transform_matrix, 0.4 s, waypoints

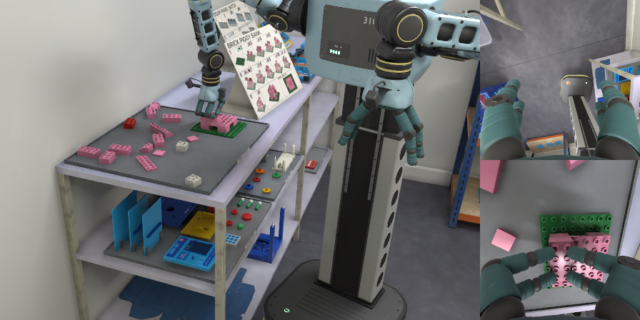R 81 -505 51, -7 -8 -99, -97 -22 8, 14, tips 19 -14 107, 19 17 109, -19 16 108, -19 -12 106. L 505 238 328, 0 0 -100, 0 -100 0, 112, tips 19 66 131, 19 -66 131, -19 -66 131, -19 66 131. Base. Camera 1358 523 728, -73 -51 -45, -58 81 2
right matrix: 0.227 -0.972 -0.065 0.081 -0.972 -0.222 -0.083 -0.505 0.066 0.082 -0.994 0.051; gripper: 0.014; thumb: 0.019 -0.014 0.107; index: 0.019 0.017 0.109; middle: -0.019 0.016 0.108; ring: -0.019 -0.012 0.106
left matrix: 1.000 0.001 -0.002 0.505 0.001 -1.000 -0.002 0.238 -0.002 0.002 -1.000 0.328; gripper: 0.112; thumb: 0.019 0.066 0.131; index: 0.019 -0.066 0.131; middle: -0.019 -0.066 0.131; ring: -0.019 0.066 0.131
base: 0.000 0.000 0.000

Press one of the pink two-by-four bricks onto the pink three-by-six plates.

right matrix: 0.227 -0.972 -0.064 0.081 -0.972 -0.222 -0.079 -0.506 0.063 0.080 -0.995 0.063; gripper: 0.018; thumb: 0.019 -0.016 0.107; index: 0.019 0.019 0.109; middle: -0.019 0.018 0.108; ring: -0.019 -0.015 0.106
left matrix: 1.000 0.001 -0.002 0.505 0.001 -1.000 0.000 0.236 -0.002 0.000 -1.000 0.328
